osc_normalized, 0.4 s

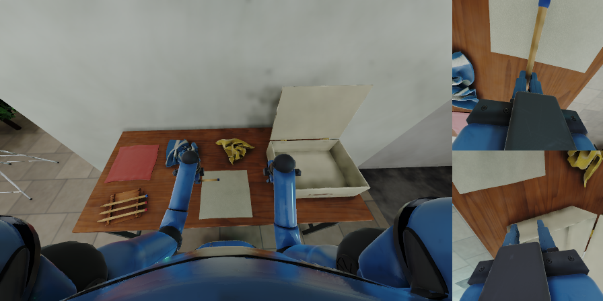R 447 -235 184, 27 -4 -96, 96 0 27, 40. L 481 141 91, 0 0 -100, -100 -3 0, 11. Base. Camera 104 -3 874, 60 -2 -80, -4 -100 0

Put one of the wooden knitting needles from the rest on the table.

[0.000, 0.000, 0.000, 0.000, 0.000, 0.000, 0.14, 0.040, -0.490, -0.038, 0.007, 0.006, -0.041, 0.84, 0.000, 0.000, 0.000]
